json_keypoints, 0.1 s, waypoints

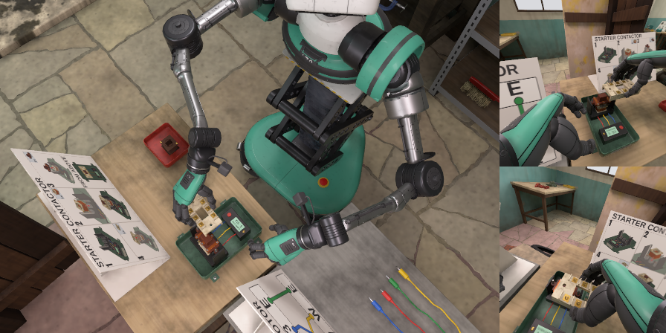R 641 73 964, 4 40 -92, 99 -12 -1, 51, tips 15 13 124, 21 78 125, 4 78 126, -13 79 122, -28 77 109. L 577 234 964, -8 -57 -82, -99 12 1, 50, tips 15 -14 124, 23 -79 125, 6 -79 125, -10 -40 66, -22 -39 60. Base. Camera 851 459 2217, -29 -28 -92, -68 74 -1
{"right": {"points": [636.2, 25.8, 1073.8, 606.4, 77.8, 964.0, 676.5, 69.0, 963.5], "thumb": [15.2, 12.8, 124.4], "index": [20.9, 78.5, 125.3], "middle": [4.3, 78.4, 125.7], "ring": [-12.6, 78.6, 121.6], "little": [-27.5, 77.4, 109.1]}, "left": {"points": [586.7, 302.0, 1062.4, 542.8, 238.2, 964.3, 612.1, 229.5, 963.9], "thumb": [15.0, -14.5, 124.3], "index": [23.4, -79.5, 125.3], "middle": [6.2, -79.3, 125.3], "ring": [-10.1, -39.9, 66.0], "little": [-21.6, -39.3, 59.6]}, "base": [0.0, 0.0, 0.000]}

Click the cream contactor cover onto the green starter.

{"right": {"points": [663.5, 63.2, 1051.5, 641.1, 114.7, 941.8, 697.0, 108.1, 941.7], "thumb": [15.3, 37.8, 119.4], "index": [20.8, 67.2, 123.6], "middle": [3.9, 71.3, 124.5], "ring": [-12.0, 76.4, 121.3], "little": [-27.7, 76.7, 109.1]}, "left": {"points": [587.4, 302.8, 1061.6, 543.0, 239.1, 963.7, 612.4, 230.2, 963.0], "thumb": [15.2, -14.7, 124.3], "index": [23.3, -79.6, 125.3], "middle": [5.9, -79.9, 125.2], "ring": [-10.3, -40.1, 65.4], "little": [-21.1, -39.5, 58.6]}}
